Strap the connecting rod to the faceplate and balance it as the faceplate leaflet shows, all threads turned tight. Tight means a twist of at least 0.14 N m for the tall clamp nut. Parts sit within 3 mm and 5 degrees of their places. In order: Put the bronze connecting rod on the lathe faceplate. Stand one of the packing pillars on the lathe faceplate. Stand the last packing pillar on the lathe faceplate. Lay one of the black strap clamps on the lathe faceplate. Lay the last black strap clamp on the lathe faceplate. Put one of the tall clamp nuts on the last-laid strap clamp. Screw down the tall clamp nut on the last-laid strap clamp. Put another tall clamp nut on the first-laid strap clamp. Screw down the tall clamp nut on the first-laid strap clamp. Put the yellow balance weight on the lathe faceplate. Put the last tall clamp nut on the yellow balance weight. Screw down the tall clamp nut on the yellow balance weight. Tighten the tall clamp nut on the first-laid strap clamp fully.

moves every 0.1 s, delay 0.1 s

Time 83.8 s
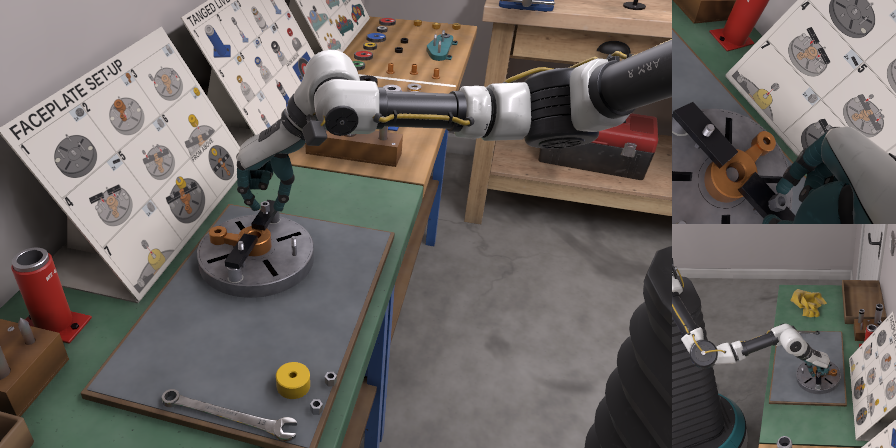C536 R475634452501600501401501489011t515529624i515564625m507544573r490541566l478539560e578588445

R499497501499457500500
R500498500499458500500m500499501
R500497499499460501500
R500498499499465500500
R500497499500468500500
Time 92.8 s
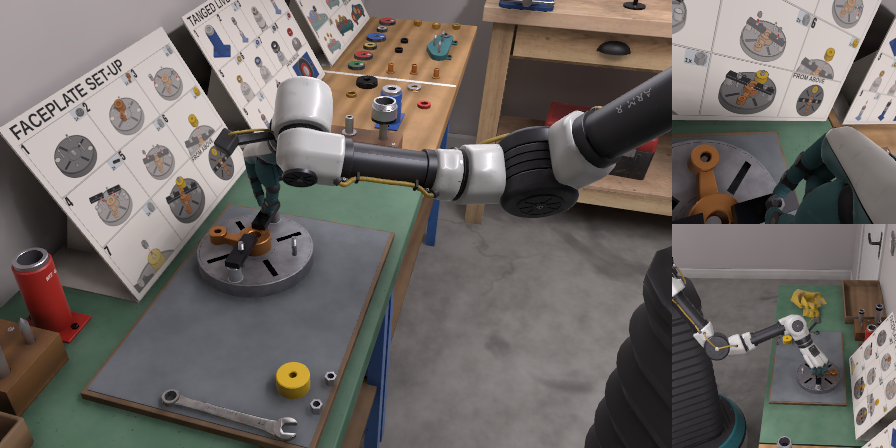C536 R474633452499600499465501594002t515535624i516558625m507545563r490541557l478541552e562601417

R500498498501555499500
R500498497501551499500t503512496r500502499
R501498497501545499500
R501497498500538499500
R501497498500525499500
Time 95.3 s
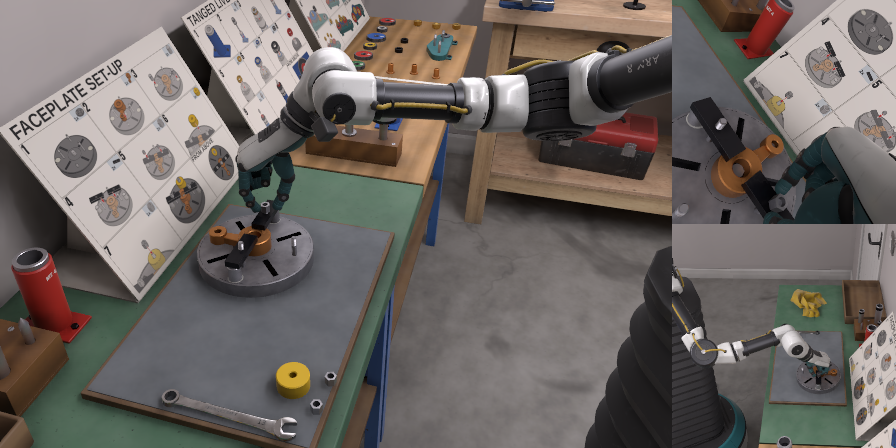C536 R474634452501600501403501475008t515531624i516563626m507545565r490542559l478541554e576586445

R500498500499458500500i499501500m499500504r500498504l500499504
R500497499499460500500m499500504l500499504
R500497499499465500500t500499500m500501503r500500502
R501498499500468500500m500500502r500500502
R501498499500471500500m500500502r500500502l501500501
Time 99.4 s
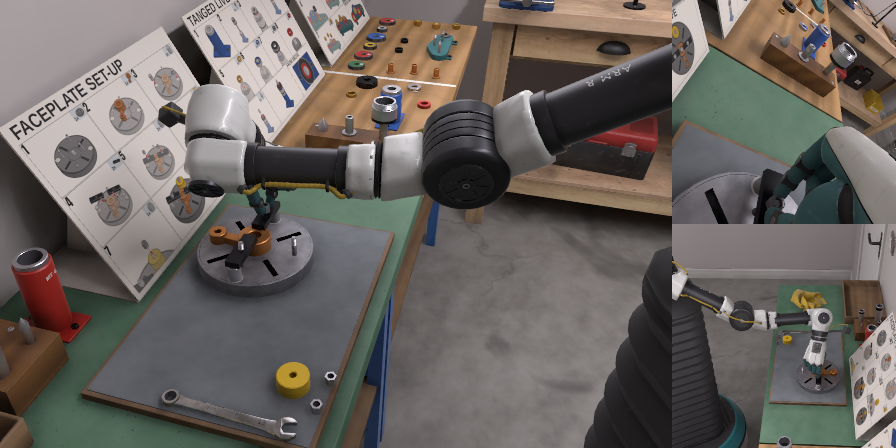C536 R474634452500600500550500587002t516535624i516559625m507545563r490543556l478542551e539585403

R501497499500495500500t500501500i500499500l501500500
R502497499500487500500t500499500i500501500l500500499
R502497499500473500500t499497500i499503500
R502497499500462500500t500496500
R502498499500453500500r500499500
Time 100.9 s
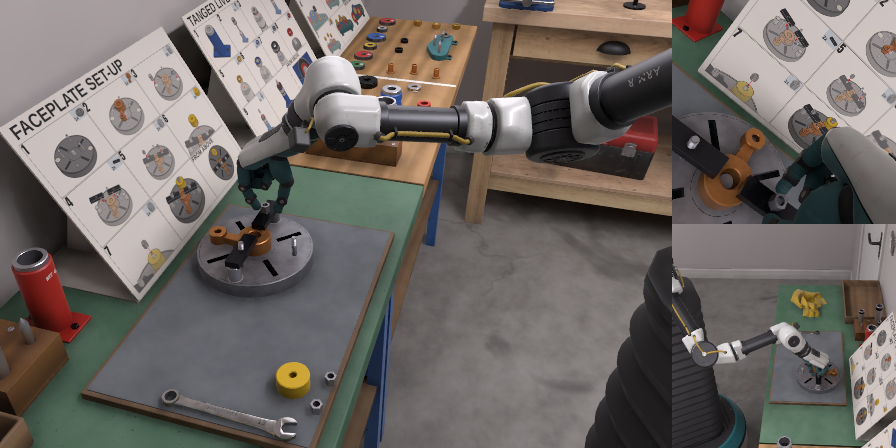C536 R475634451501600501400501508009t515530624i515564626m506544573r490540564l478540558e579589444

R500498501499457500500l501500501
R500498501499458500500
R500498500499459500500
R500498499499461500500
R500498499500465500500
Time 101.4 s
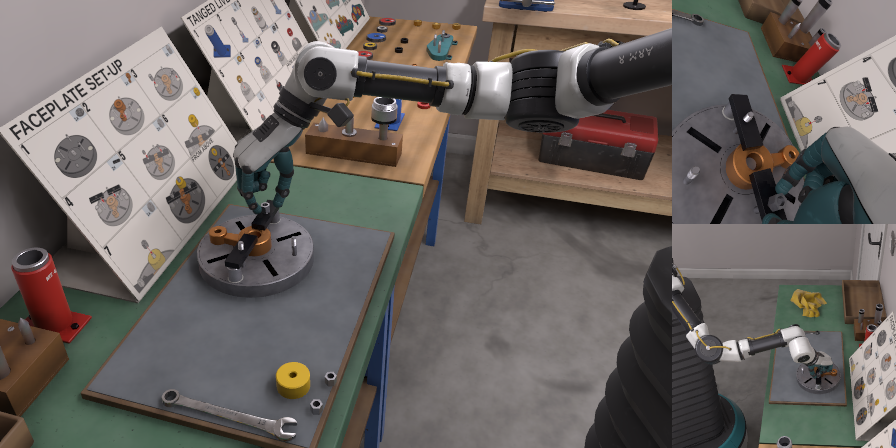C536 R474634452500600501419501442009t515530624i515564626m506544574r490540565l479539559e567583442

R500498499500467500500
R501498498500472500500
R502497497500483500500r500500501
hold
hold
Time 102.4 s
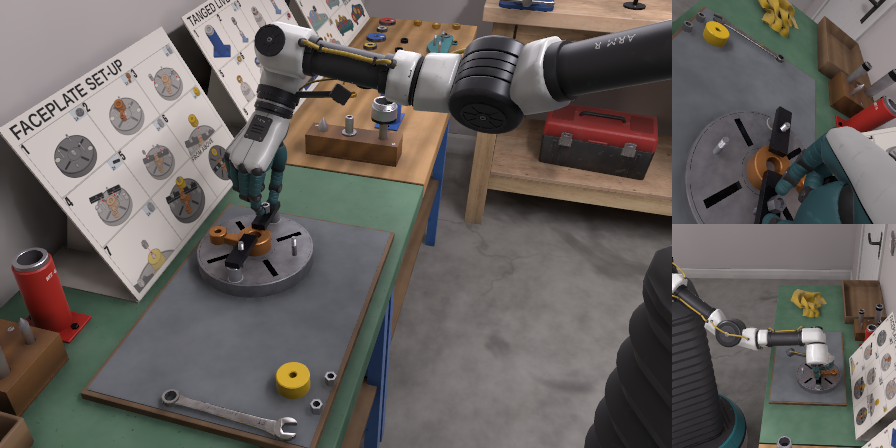C536 R474634452500600500450500414008t515530624i515563626m506543574r490540566l479539559e552577434

R502498500500506500500t500506500i500498500
R503498500500514500500
R503498500500522500500t500504499i501492498r500501499
R503498499501532500500t501508496i502486495m500500497r500500497l500500498
R502498499500539500500t502512495i503481493
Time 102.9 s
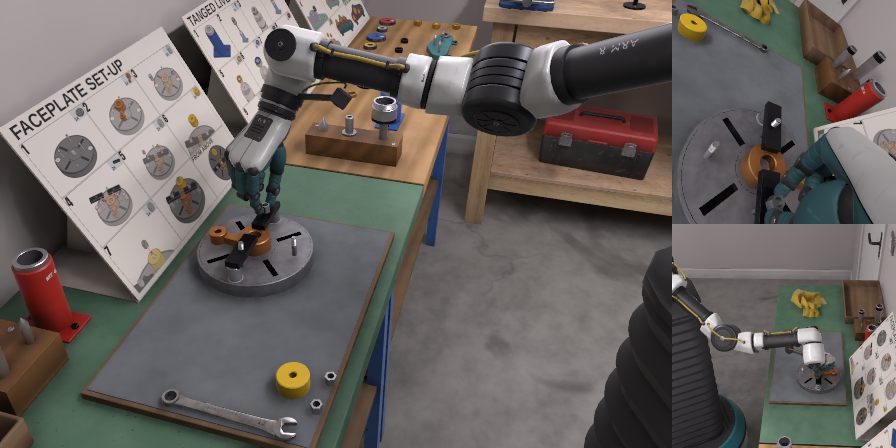C536 R474634452500600500436501423002t514535625i515560626m506544574r490540566l479539559e559581438

R502498499500543500500m500500497r500500497l501500497
R502498499500543501500i503483494m500500497r500500497
R503498499500544501500i503484494m500500497r500500497l501501498
R503498498500544501500m500500497r500500497l500500498
R502498498500546500500m500500497r500500497l500500498
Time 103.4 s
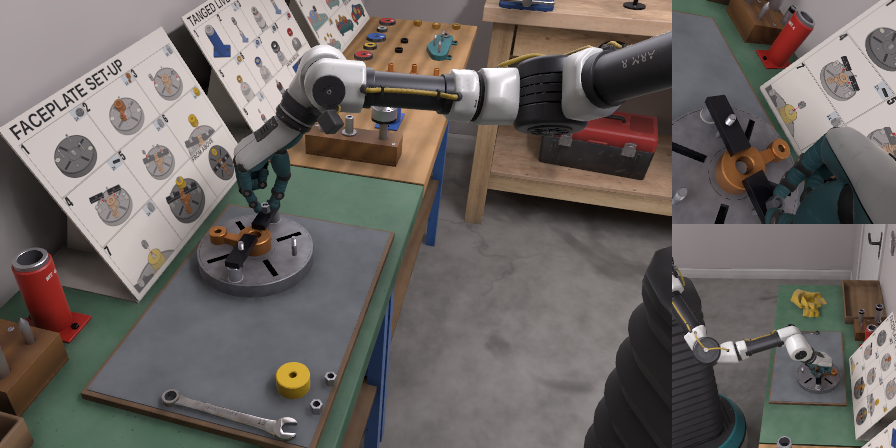C536 R474634452501600500402501479001t515536624i516559626m506544569r490540562l479540556e576586445

R502498498501548500500
R502498498501552500500m500500497r500501497l500501498
R502498498501555500500
R501498498501556500500m500500497l500501498
R501498498501557500500
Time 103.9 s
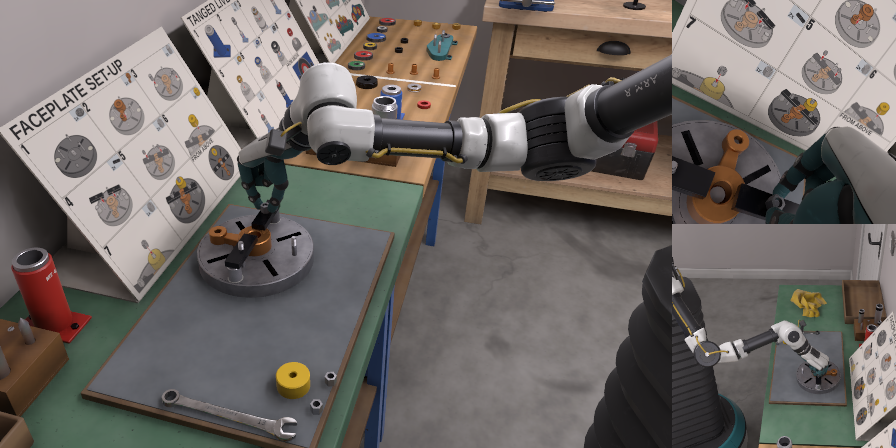C536 R474634452500600500417500556001t515536624i516559626m506544565r490540558l479541552e575598433

R501498498501556499500m500501498r500501499l500501499
R501498498500556499500
R501498498500556499500
R501498498501552499500t503512496r499502499
R501497498501546499500
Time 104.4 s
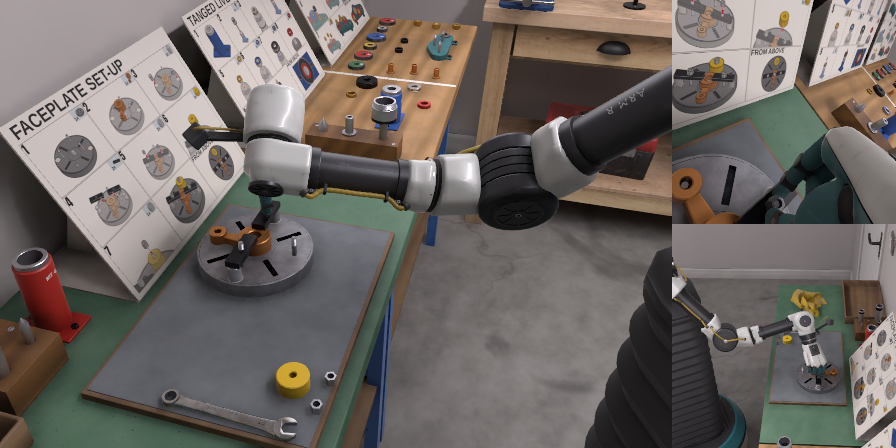C536 R474634452499600499502501600002t514535624i516558626m506545563r490541556l478542551e551596408

R500497498501540499500
R501497498500531499500
R501497498500518500500
hold
hold
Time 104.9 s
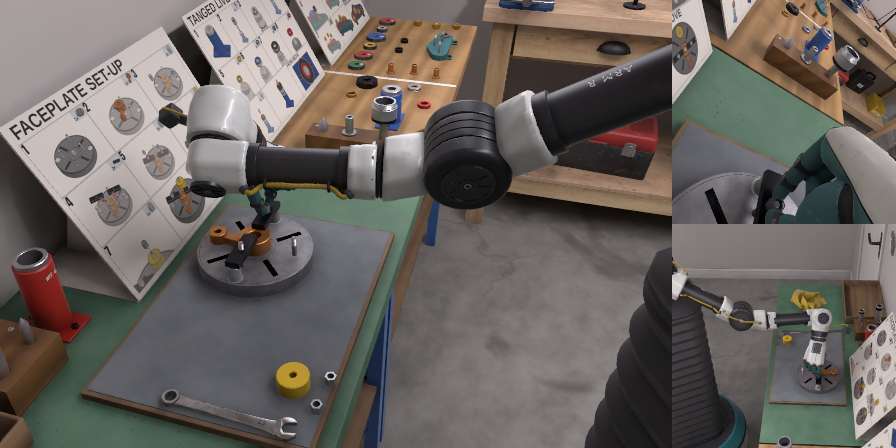C536 R474634452500600500549500587002t514534624i516557626m506545562r490543556l478542551e539584403

hold
R501497498500495499500t502508498i501492498
R501496498500488499500t500501500i500499500
R501496498500476500500t500498500i500502500
R501497499500465500500t500495500i500503499
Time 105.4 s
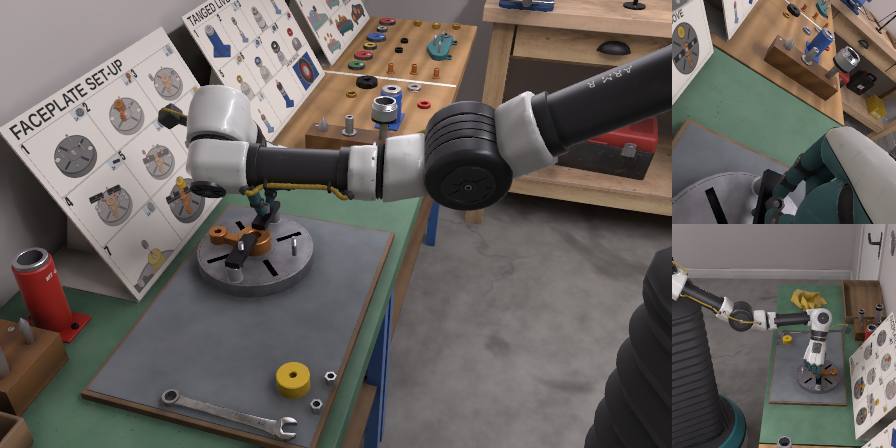C536 R474634452501600500542499591003t515534624i516559626m506545562r490543556l478542551e542589404

R502498499500455500500t500495500i500503499
R502498499500448500500t500498500
R503498500500444500500
R502498500500442500500i500502500m500500502r500499502l500499501
R501498500499442500500t500499500i499502500m500499505r500499504l501498503
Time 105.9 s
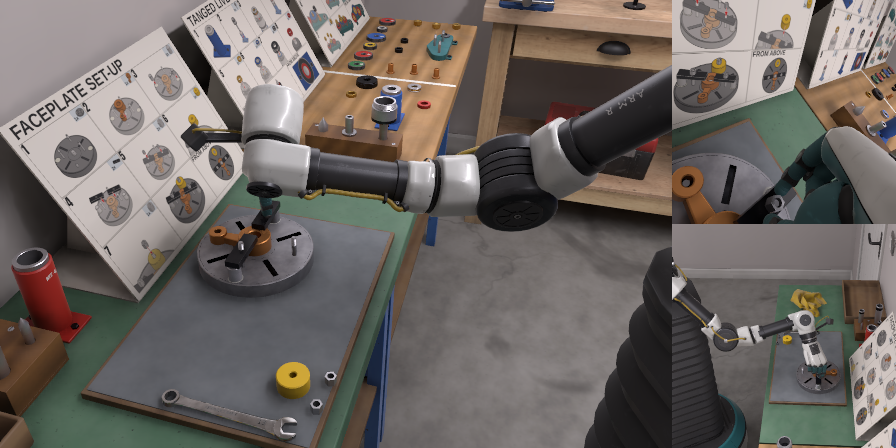C536 R474633452501600501465500594009t515530624i516563625m506545562r490543556l478542551e564602418

R501498499499442500500m500497506l501497504
R501498499499443500500i499500500m500499507r500499506l501499505
R501498499499445501500r500500504
R501498500499447501500m500501504r500501503l500500503
R500497500499452501500r500500502
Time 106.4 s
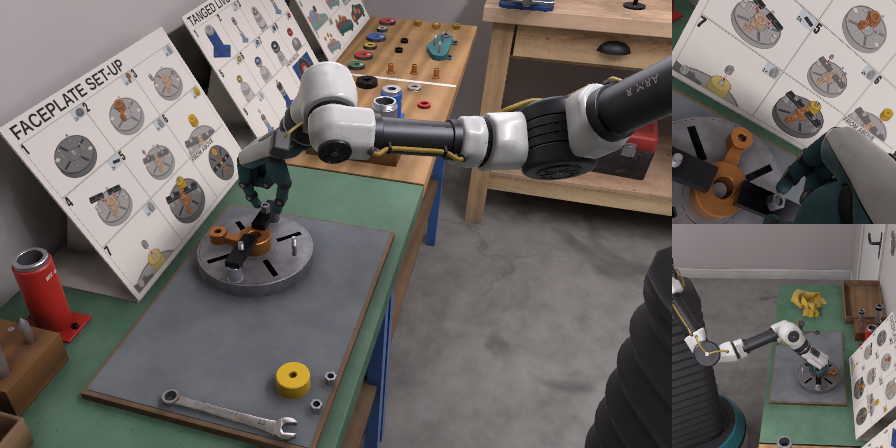C536 R475634452501600501404500528010t515529624i515565625m506543571r490541563l479540557e578593441

R500498500499455500500m500500502l500500502
R500497500499457500500m500500502
R500498501499457500500r500499501
R500497501499457500500
R500498500499461500500r500499501
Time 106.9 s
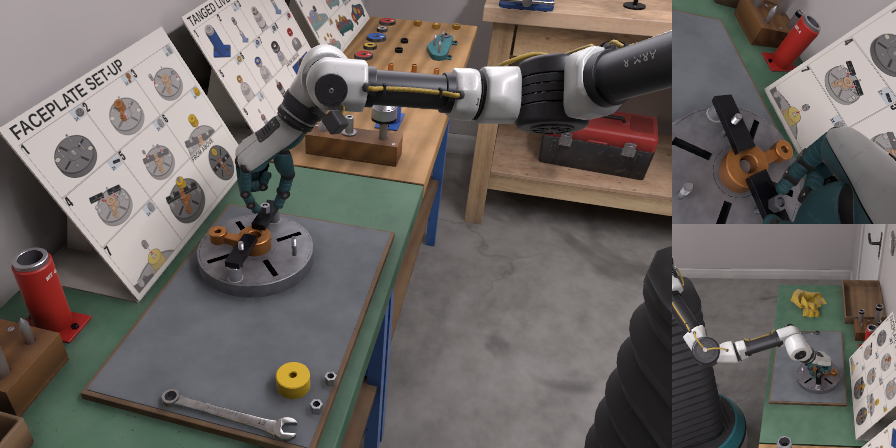C536 R475634452500600501410501456010t515529624i515564625m507543574r490541565l478539559e571584444

R500498499499465500500
R500499499500469500500r500500501
R501498498500471500500
R502498497500480500500
R502497497500490500500
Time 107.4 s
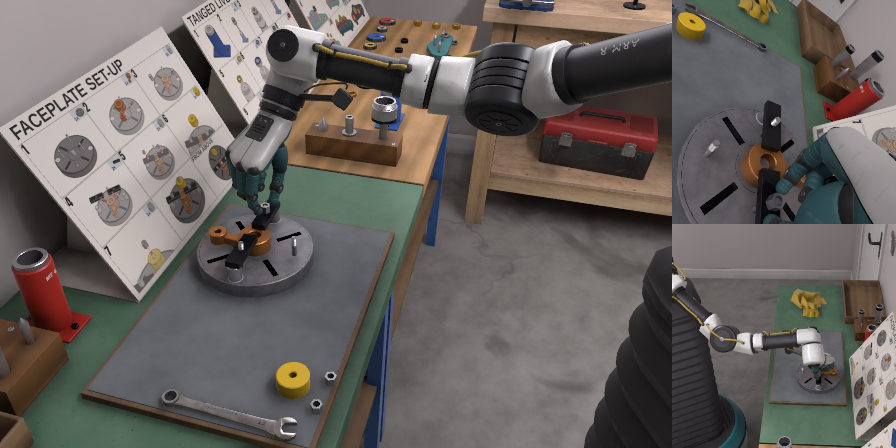C536 R474634452500600500442500418010t515529624i515564625m507543574r490540566l478540559e556579436

hold
hold
hold
hold
R502498499t500504500i500495500
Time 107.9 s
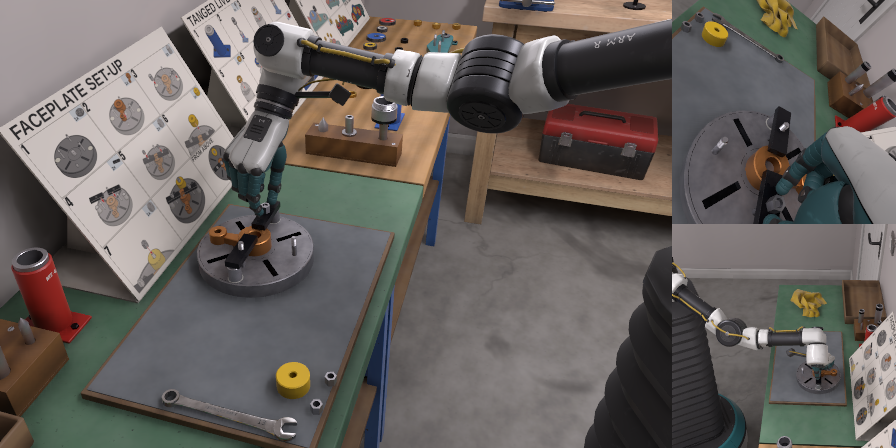C536 R474634452500600500450500414010t515529624i515564625m507543574r490540566l478540559e551577434

R502498499500501499500
R502498499500504499500t500504500i500495500
R502498499500507500500t500504500i500499500
R503498499501514501500
R503498500501522500500t500499500i500498499
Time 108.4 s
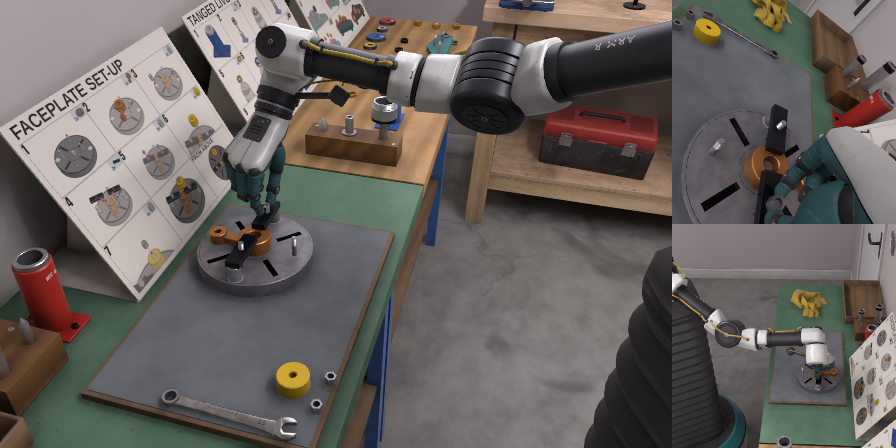C536 R474634452501600500444500417003t515534624i515561626m507543574r490540566l478540559e553578435

R503498499500532500500t501503499i502491498m500500499r500500499
R502498499500539500500t501509497i502486496m500500497r500500497l501500498
R502498499500543501500t502513496i503483495
R502498499500543501500i502484494m500500497r500500497l501500497
R502498499500543501500m500500497r500500497
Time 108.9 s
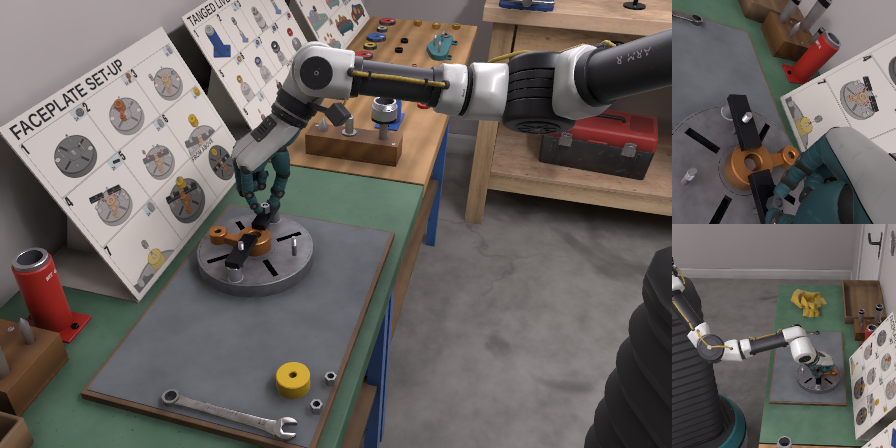C536 R474634452501600500406501466002t514535624i516560626m507543571r490540563l479540557e574585445

R502498499500544501500m500500497l501500498
R502499498501546500500m500500497r500500497l500500498
R502499498501548500500m500500497l500500498
R502498499501552500500
R502498499501555500500m500500497r500501497l500501498
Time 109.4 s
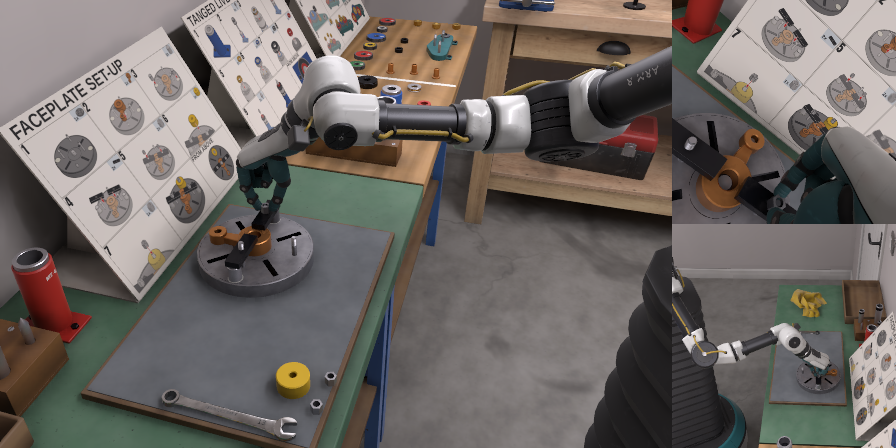C536 R474634452500600500405500532000t514536624i516559625m507544567r490540560l479540554e578593440

R502499499501556500500
R502499499501556499500
R502499499501557499500m500501498r500501499l500501498
R501498498501557499500
R501498498501556499500
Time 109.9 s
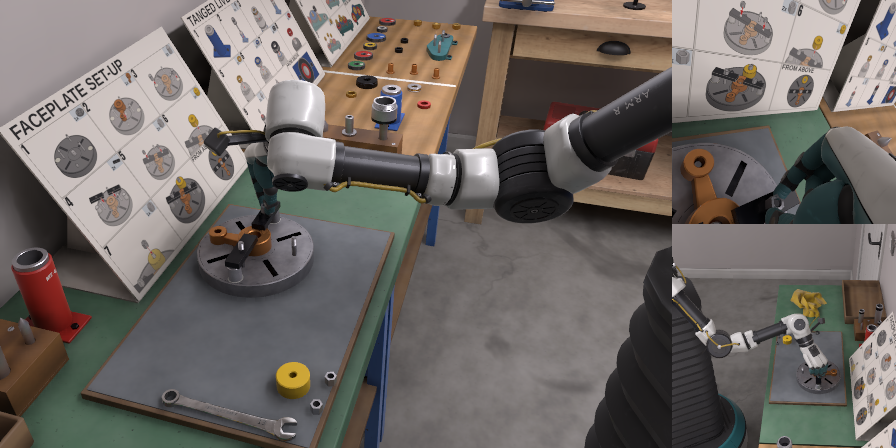C536 R474634452500600500467500594001t515535624i516558625m507544564r490541557l478541552e564602418

R501498498501552499500t502513496i502487496r499501499
R501498498501546499500
R501498498500541499500
R502498498500530500500
R502498498500516500500
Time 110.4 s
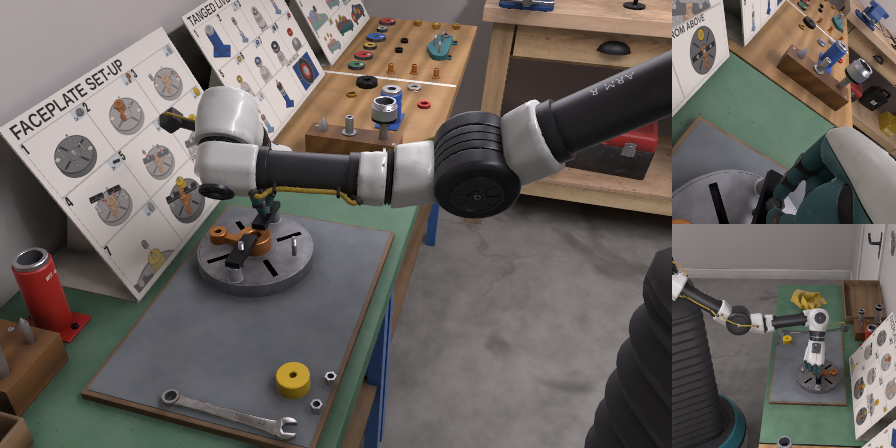C536 R474634452500600500547500588001t514535624i516558626m507545563r490542556l478542551e539585403

hold
R502498499
hold
R502498499500499500500t503509497i502491497r500501500
R502497499500495500500t501503499i501497499r500501500
R502496499500487500500t500499500i500501500r500499500
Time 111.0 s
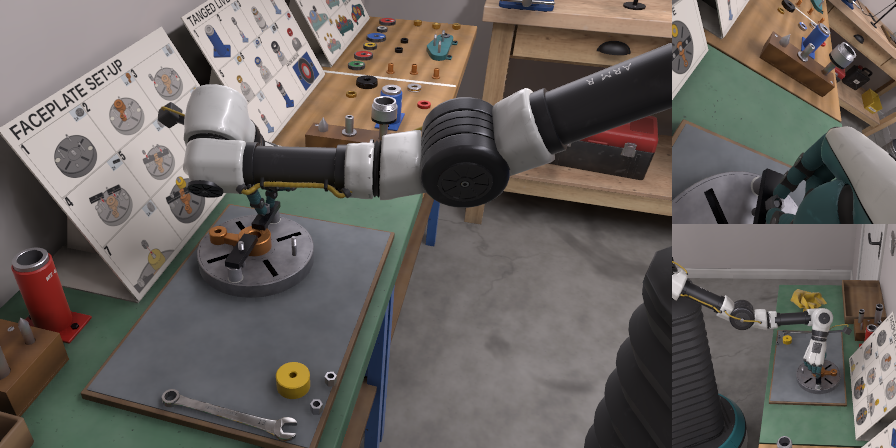C536 R474634452501600500550500587002t514535624i516558626m507545563r490543556l478542551e539585403

R502497499500475500500t500497500i499503500r500499500
R502497499500463500500t500495500i499504500
R502498500500455500500
R502498500500448501500t500498500i500503500m500500502r500500501l500499501
R501498500500444501500m500500504r500498503
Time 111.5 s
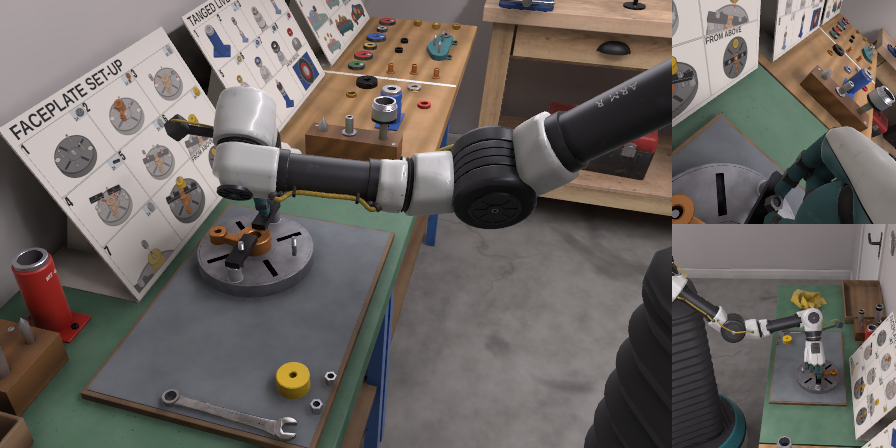C536 R474634452501600500500500600009t514530624i515563626m507545563r490542556l478542551e555599411

R501498499500442500500m500499504r500499506l500499504
R501497499500441500500m500497505l501499503
R501498499499441500500t501499501m500498505r500500503l501499506
R501498499499442500500m499500503r500500502
R501498499499444500500m499500502r500500502l500499504
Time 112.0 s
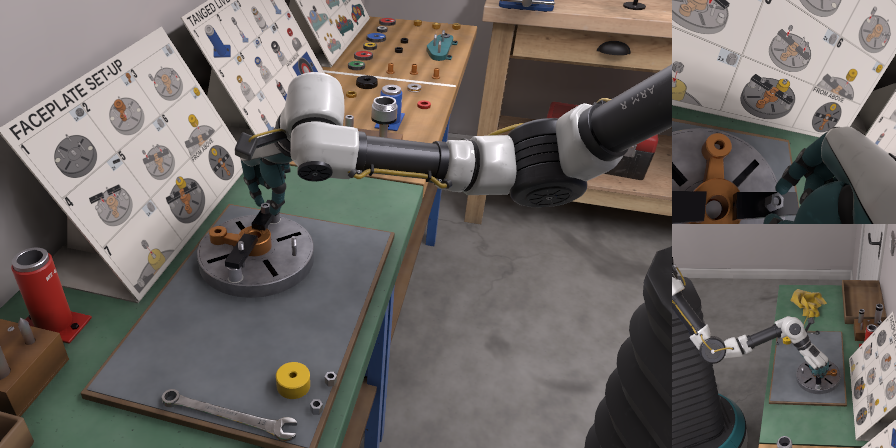C536 R475634452501600501418500558009t515529624i516565626m507542570r490540562l478539557e575598433

R501497500499447501500m500500502r500500502l500500502
R500497500498451501500m500500502r500500502
R500497501498455500500m500501502r500500502
R499497501499457500500
R499497501499457500500m500501502
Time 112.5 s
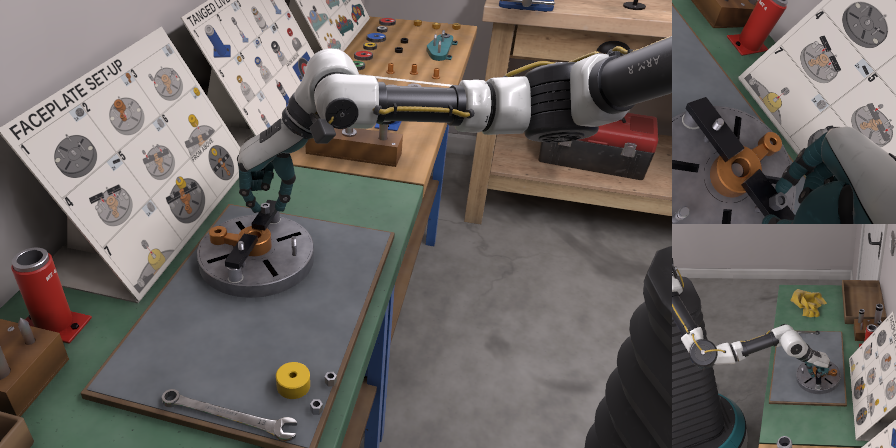C536 R475634452501600501401501486010t515529625i516565626m506543573r490540565l478539559e578587445

R500498500499458500500
R500498499499461500500
R500498499500465500500
R501498499500468500500
R501498498500473500500
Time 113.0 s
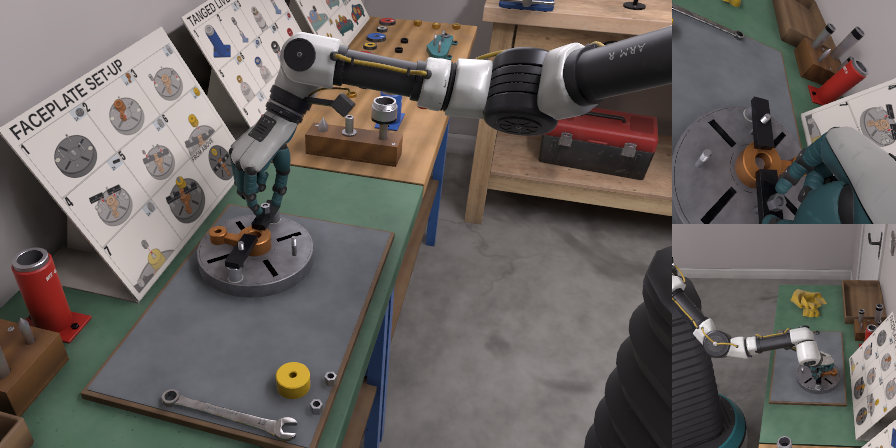C536 R474634452500600501433501425010t515529625i516565626m506543574r490540566l478539559e558581438

R502498497500483500500
hold
hold
hold
hold
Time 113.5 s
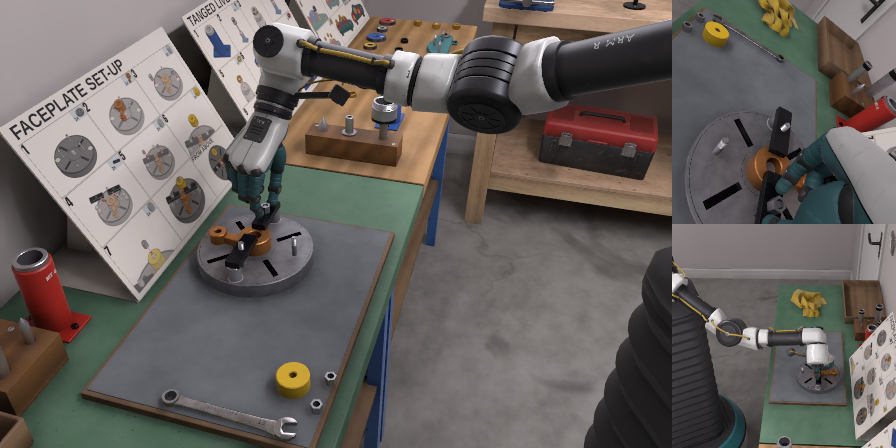C536 R474634452500600500450500414010t515529625i516565626m506544574r490540566l478539559e552577434

R501498499t500504500i500496500
R500498499500501500500t500507500i500494500
R501498499500504500500i500494500
R502498499500507501500t500507500i501493500
R503498500500514501500t500503499i500497499
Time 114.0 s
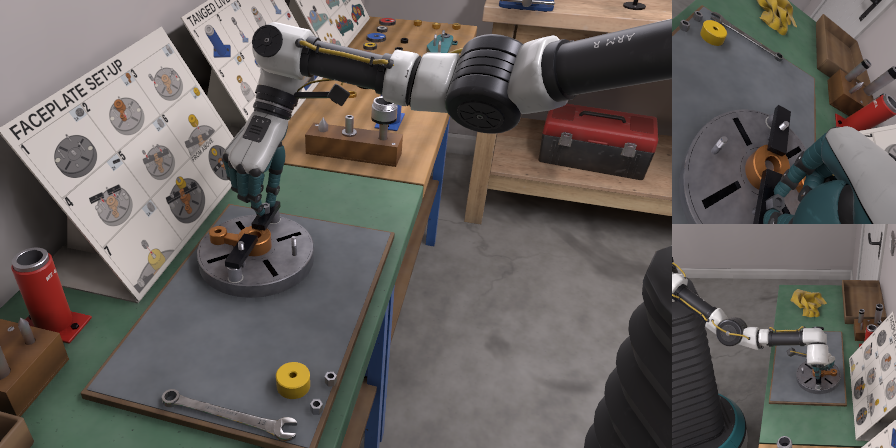C536 R474634452501600500447501415003t515534625i516560626m506544575r490540566l478539559e553578435

R503498500500522500500t500508497i501492497m500500499r500500499l501500499
R502499500500532500500t501513495i502487495m500500497r500500497l501500497
R502498499500539500500t502514495i503483494
R502498499500543501500m500500497r500500497
R502497498500543501500m500500497r500500497l501500498
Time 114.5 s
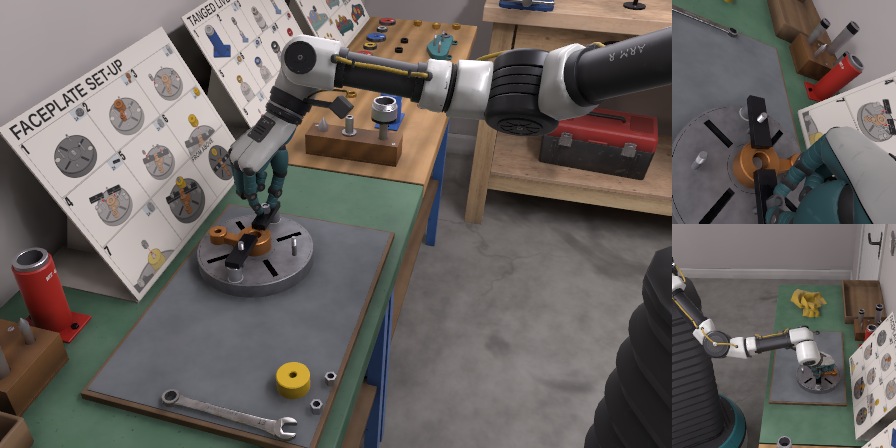C536 R474634452501600500415501447000t514537624i516559626m506544572r490540563l479539557e571584444

R502498498500544501500i502484494m500500497l501501498
R502498498500544500500m500500497r500500497l500501498
R501498499500546500500m500500497l500500498
R501498499501548500500m500500497r500501497l500500498
R501498499501552500500
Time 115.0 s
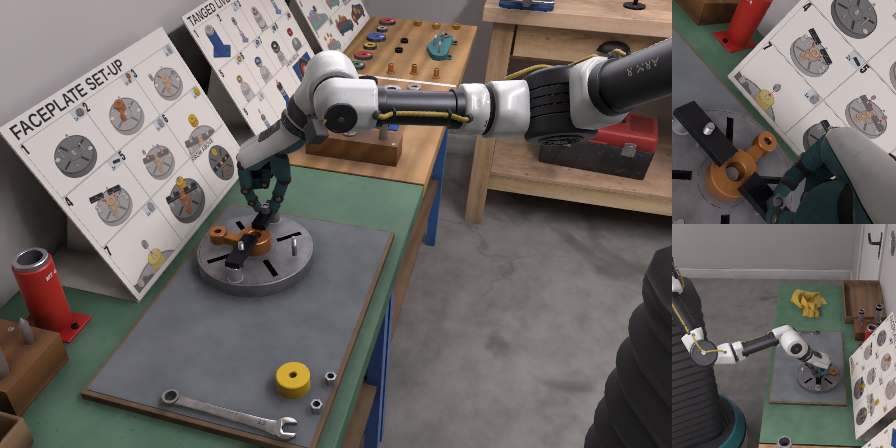C536 R474634452501600499400501509000t514537624i516559626m506544568r490540560l479540554e579590443

R501498499501555500500t503513495m500500497r500501498l500501498
R501498499501557500500
R501498499501556499500
R501497498501556499500m500501498r500501499l500501499
R501497498501556499500
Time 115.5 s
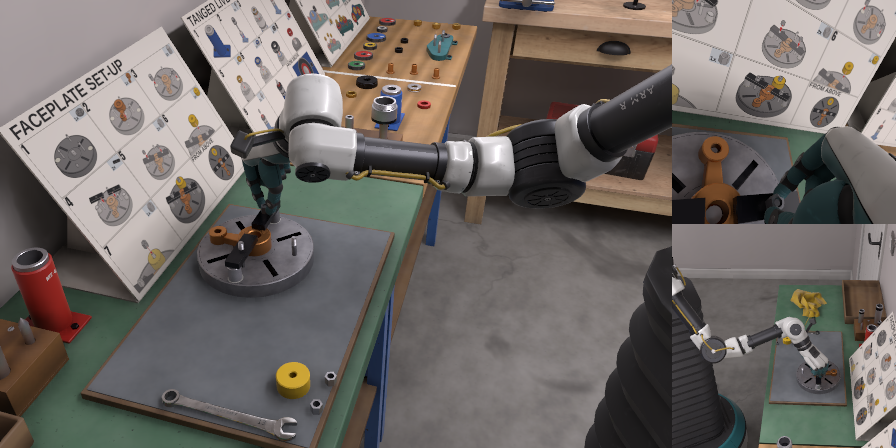C536 R474634452500600499450501587001t516536624i516558625m507544564r490541557l478541552e564602419

R501497498501556499500
R501497498501553499500t501515495r499501499
R501497498501547499500
R501497499501542499500
R501497499501530500500
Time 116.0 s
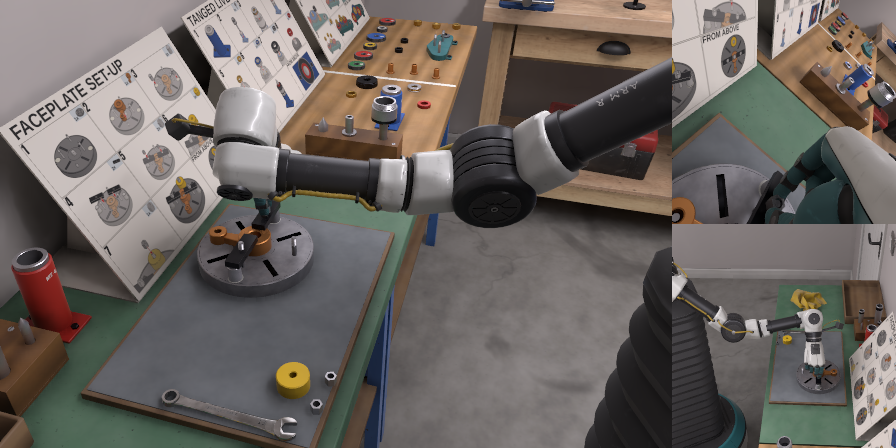C536 R474634452500600500531500595001t514535624i516558625m507545563r490542556l478542551e542589404

R502496498500516500500
hold
R502497499
hold
Rt503515495i502486495r500501500
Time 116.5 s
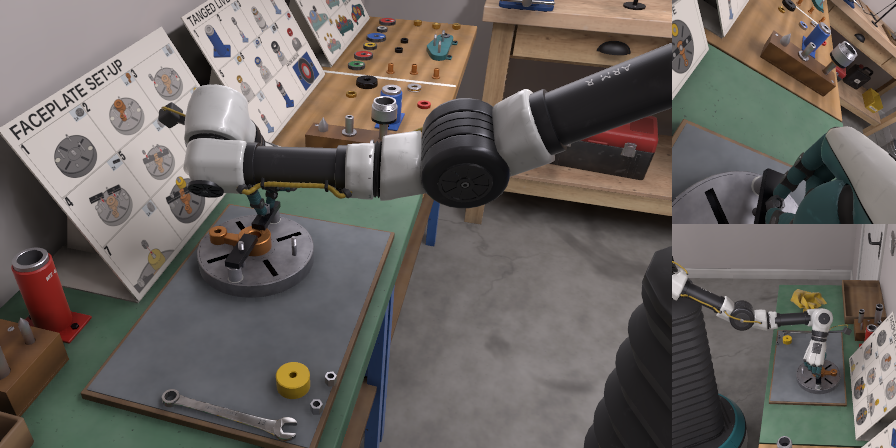C536 R474634452500600500550500586001t514535624i516558625m507545563r490543556l478542551e538584403

hold
hold
R501497499
R501496500
hold
hold
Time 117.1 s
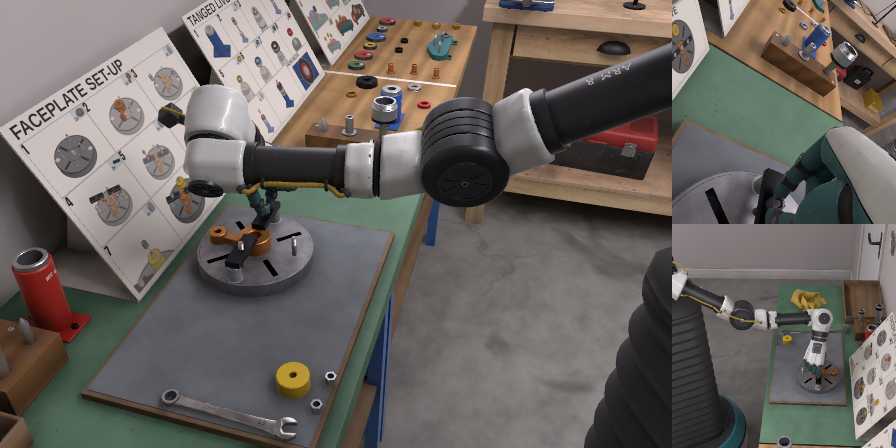C536 R474634452500600500550500587001t514536624i516558625m507545563r490543556l478542551e538584403

R502495500501495500500t503510497i502490497
R502494500501489500500t501503499i501497499
R502495500500476500500t500499500i500501500
R502496500500465500500t499497500i499503500
R503498499500455500500t500495500i499505500m500500501
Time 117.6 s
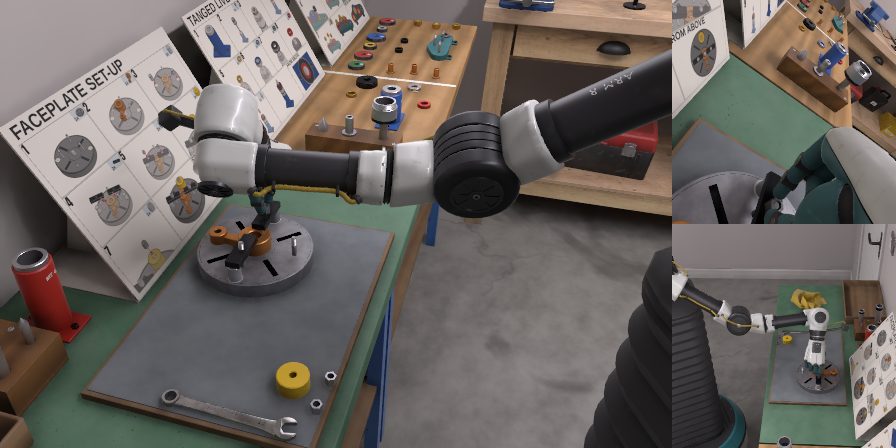C536 R474633452500600500532500595004t515533624i516559626m507545563r490543556l478542551e542589404

R502499499500448500500i499505500m500500502r500500503l500499501
R502499500499444500500t500497500m500499507r500498506l501498505
R502499499499442500500t500499500i500501500m500499504r501496505l500498504
R501498499499442501500m500499507r500498505l500500504
R501498499500442501500m499500505r500501503l501499504
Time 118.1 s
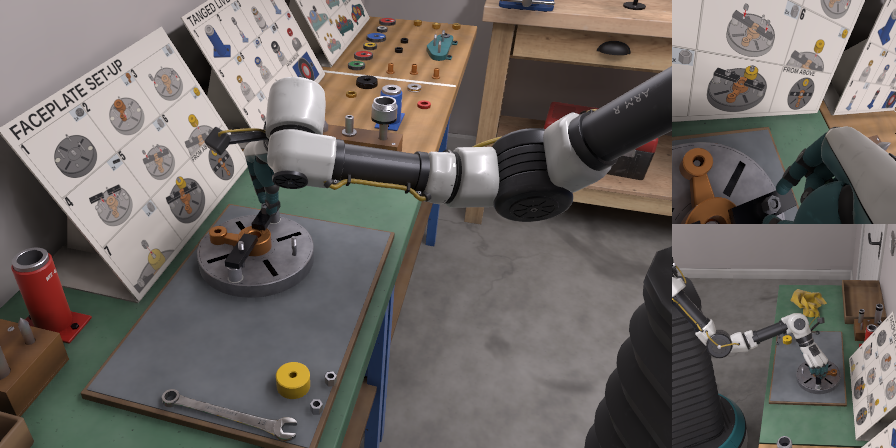C536 R474633452501600500440500580010t515529624i515565626m507544569r490540562l478540555e568601423

R501498499500442500500m499500505r500501503l501499504
R501498499499444500500r500500502
R501498499498448500500m500500502
R501498500498452501500r500499501
R501499500499455501500
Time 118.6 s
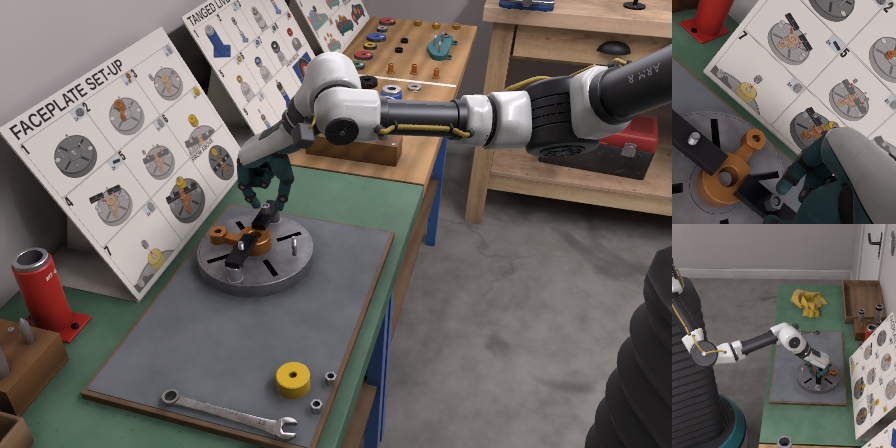C536 R475633452501600501401501511010t515529624i515565626m506544574r490541565l479539559e578592441

R500498500499457500500
R499498500499457500500
R499498500499458500500
R500499500499460500500
R501498499500465500500
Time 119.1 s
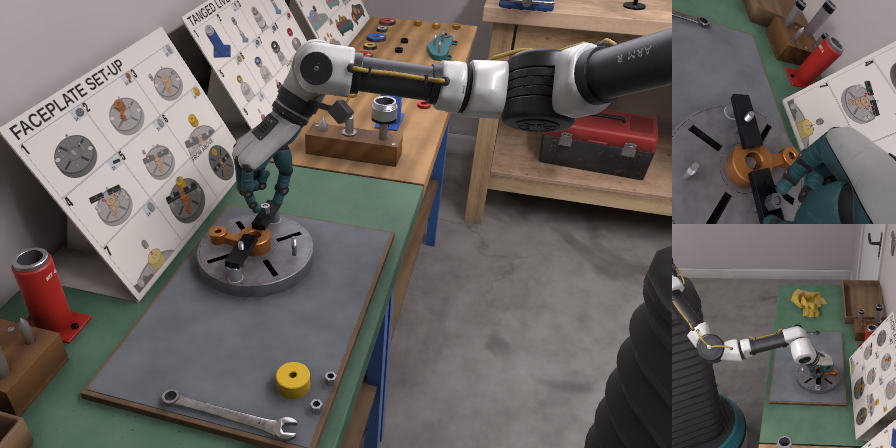C536 R474633452500600501417501444010t515529624i515565626m506544574r490540566l479539559e571584444

R501498498500468500500
R501498498500471500500
R502498498500480500500
R502498497500490500500
hold
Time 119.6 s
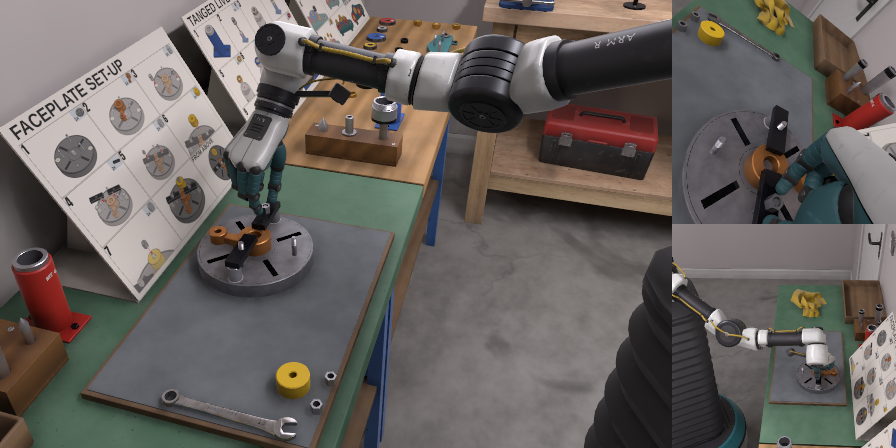C536 R474634452500600500449500414010t515529624i515565626m506544574r490540566l479539559e552577434

hold
hold
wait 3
R503498498
hold
hold
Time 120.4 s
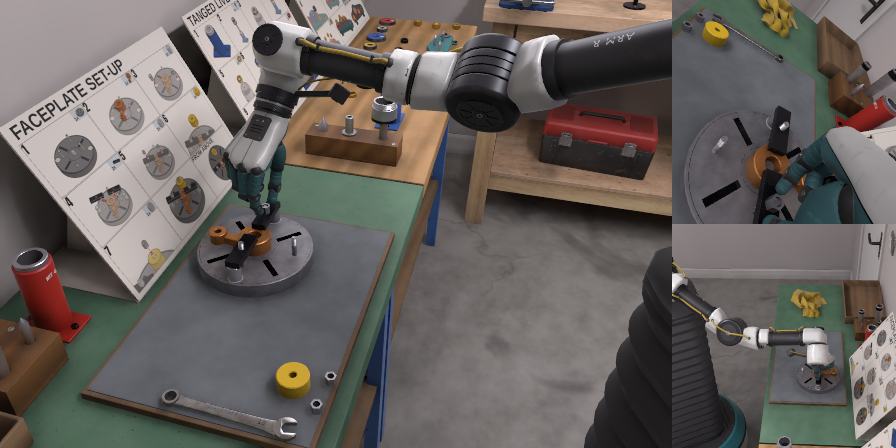C536 R474634452500600500450500413010t515529624i515565626m506544574r490540566l479539559e551577434

hold
R502498498500501500500t500505500i500494500
R502498498500502500500
R502498498500504500500t500505500i500493500
R502498499500506500500t500505500i500498500
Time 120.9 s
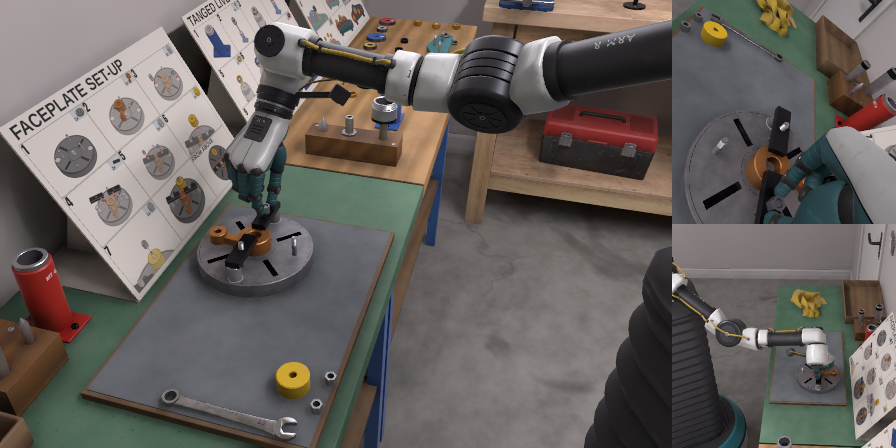C536 R474634452500600500448500415004t515533624i515560626m506544574r490540566l479539559e552578434

R502498499501513500500t500505500i500499499
R502498499501522500500t500503499i501493498
R503499499500532500500t501507497i502487496m500500498r500500498l500501499
R503498499500539501500t502512495i503482494m500500497r500500497l501500497
R503498499500542501500t502513495i503482494m500500497r500500497
